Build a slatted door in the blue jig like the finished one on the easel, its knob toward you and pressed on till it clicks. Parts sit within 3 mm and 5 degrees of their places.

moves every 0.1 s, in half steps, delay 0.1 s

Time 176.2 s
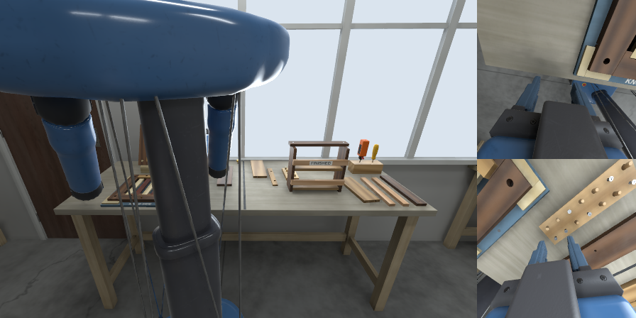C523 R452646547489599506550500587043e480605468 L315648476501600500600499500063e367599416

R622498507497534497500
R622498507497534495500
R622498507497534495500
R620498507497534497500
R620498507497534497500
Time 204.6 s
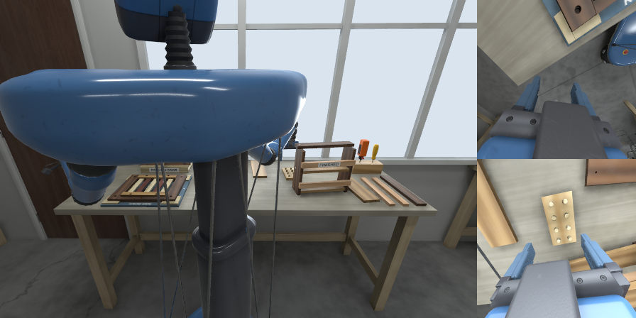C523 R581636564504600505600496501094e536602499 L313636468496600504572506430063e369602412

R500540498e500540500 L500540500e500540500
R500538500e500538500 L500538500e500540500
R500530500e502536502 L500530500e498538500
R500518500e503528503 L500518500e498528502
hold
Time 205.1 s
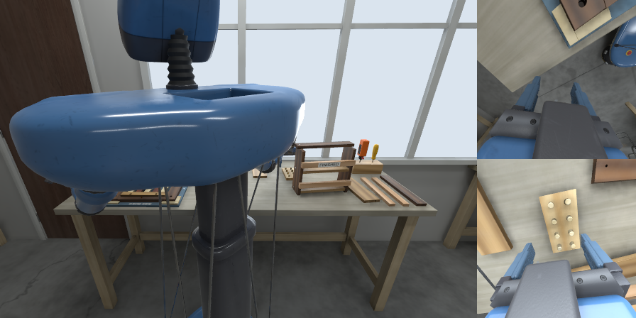C523 R581646564504600505600496502094e536613499 L313646468496600504572506430063e369613413

hold
hold
L502502498
hold
R502500502
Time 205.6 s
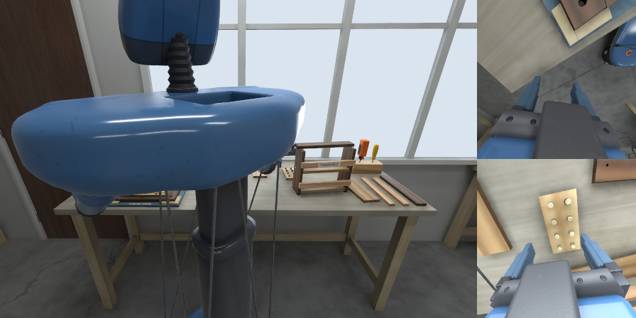C523 R581646564504600505600496501094e536615499 L313647468496600504572506430063e369615413

R512498508497500503500
R521500514493500506500
R524508517493500506500
R521514514495500505500
R512514508
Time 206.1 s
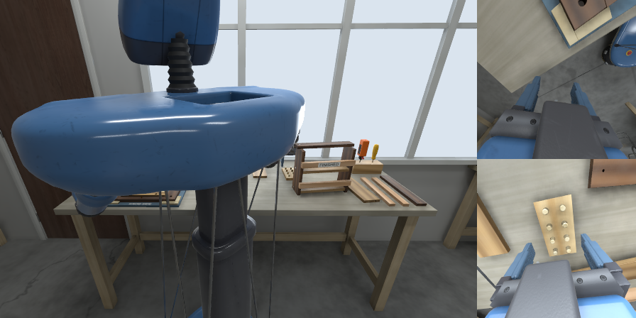C523 R585648567500600500600500502094e540608503 L313647468496600504572506430063e369615413

R502512502
R500506500
hold
hold
hold
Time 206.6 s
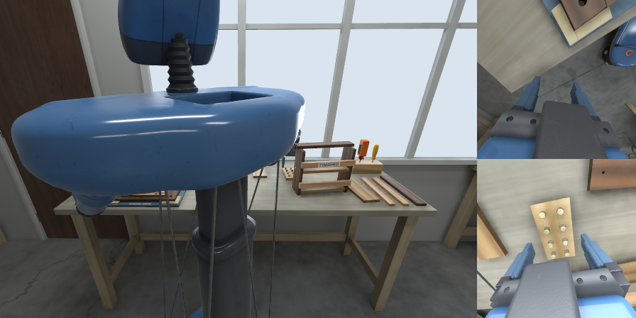C523 R586650568499600500600501502094e541605504 L313647468496600504572506430063e369615413

R500512500
R500524500500500498500
R500536502
R500542502
R500544500
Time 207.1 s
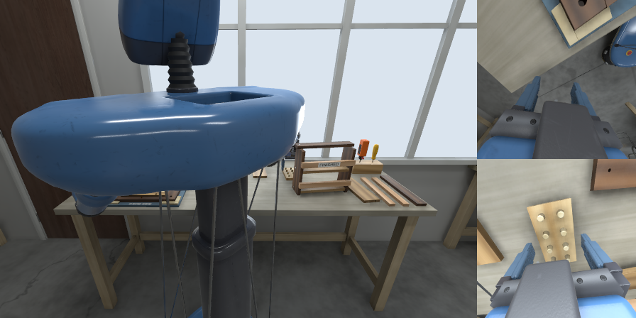C523 R586656568500600500600500502094e541606503 L313647468496600504572506430063e369615413

R500540500
R500526500
R500514500
R500506500
R500502498
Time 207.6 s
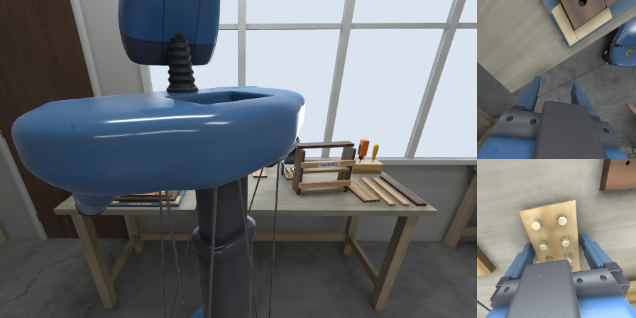C523 R586664569500600500600500502094e540607503 L313647468496600504572506430063e369615413

hold
hold
R500500500500500500460
R500500500500500500460
R500498500500500500460
R500498500500500500460
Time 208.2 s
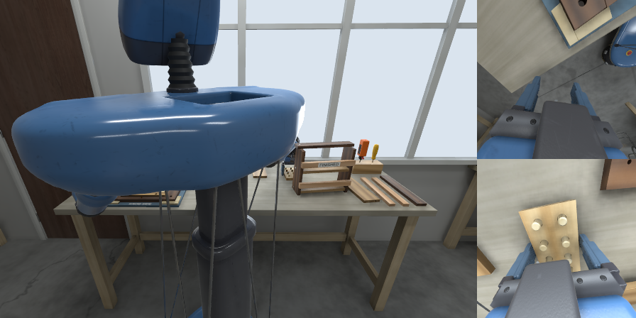C523 R586664568500600500600500502081e540607503 L313647468496600504572506430063e369615413

R500500500500500500490
R500498500500500500490
R500498498500500500490 L502498502
R500492500 L510500508
R500480500 L523500520
R500456500 L542500534502500502500
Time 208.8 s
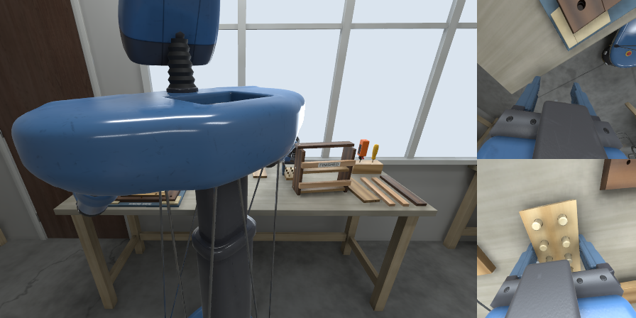C523 R586663568500600500600500502079e540607503 L314647469496600504572506430063e369615413

R498436500500498500500 L559498549
R483432506500490500500 L567500555
R463440510500480500500 L566500551500500498500
R436460518500466500500 L549500539499500496500
R416480526500456500500 L530500524
